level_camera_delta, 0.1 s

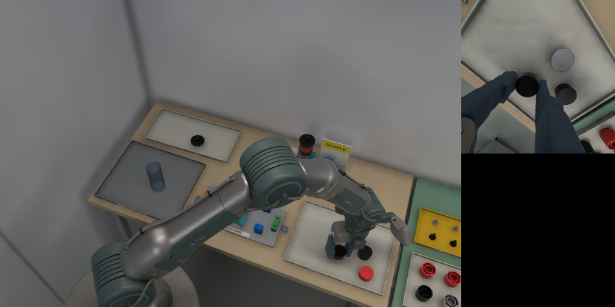R 312 1223 574, -1 100 0, 99 1 13, 38. Base. Camera 1261, -2 79 61, 100 2 0

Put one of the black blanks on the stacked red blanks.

R475473512500500500490 B500500500
